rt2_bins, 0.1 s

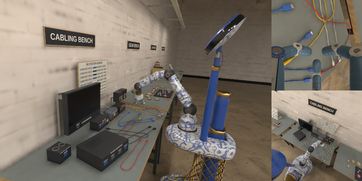R 558 -229 147, 4 -55 -84, -83 -49 28, 24, tips 0 -20 133, 18 10 133, -17 10 132. Base. Camera 106 1380 702, 29 -93 -24, -95 -31 6

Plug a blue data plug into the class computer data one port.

0 128 129 113 128 128 128 212 128 128 128 128 128 128 128 128 128 128 128 128
